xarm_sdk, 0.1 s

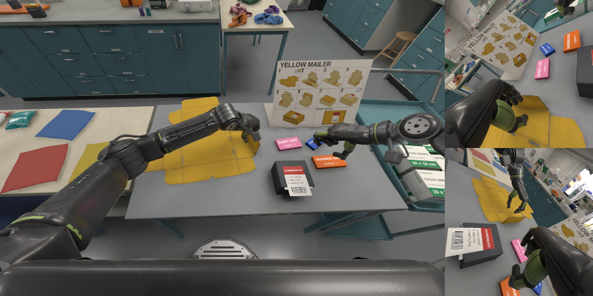R 424 -356 958, 6 9 -99, 64 76 10, 27, tips 16 18 107, 16 76 108, 6 43 74, -10 40 66, -22 39 60. L 534 -115 899, 6 -9 -99, -71 70 -10, 29, tips 15 -25 124, 21 -69 125, 4 -69 125, -13 -70 121, -28 -72 109. Base. Head 0 54. Camera 96 -3 1430, 58 0 -81, 0 -100 0
right.set_servo_cartesian([424.4, -355.7, 957.7, 174.0, -0.7, 139.7])
right.set_gripper_position(242)
right.move_thumb(15.5, 17.5, 106.6)
right.move_index(16.2, 76.4, 107.7)
right.move_middle(6.2, 43.2, 74.1)
right.move_ring(-9.7, 40.3, 66.4)
right.move_little(-21.5, 39.0, 59.6)
left.set_servo_cartesian([533.9, -115.1, 899.3, -174.0, -1.5, -134.7])
left.set_gripper_position(260)
left.move_thumb(15.1, -24.5, 124.2)
left.move_index(20.6, -68.7, 125.3)
left.move_middle(4.0, -69.0, 125.2)
left.move_ring(-12.8, -69.9, 121.5)
left.move_little(-27.7, -72.1, 109.2)
base.move(0.0, 0.0, 0.0)
head.move(-0.1, 54.1)

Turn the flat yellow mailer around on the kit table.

right.set_servo_cartesian([424.3, -355.8, 957.8, 174.0, -0.7, 139.7])
right.move_thumb(15.6, 17.6, 106.7)
right.move_index(16.2, 76.5, 107.7)
right.move_middle(6.9, 43.8, 74.4)
right.move_ring(-9.8, 40.6, 66.2)
right.move_little(-21.0, 38.3, 59.7)
left.set_servo_cartesian([541.5, -126.2, 898.7, -173.2, -1.3, -144.2])
left.set_gripper_position(261)
left.move_thumb(15.2, -24.0, 124.4)
left.move_index(20.5, -68.9, 125.4)
left.move_middle(4.0, -68.5, 124.8)
left.move_ring(-12.8, -69.4, 121.5)
left.move_little(-27.6, -71.4, 109.0)
base.move(0.2, 0.2, 0.0)
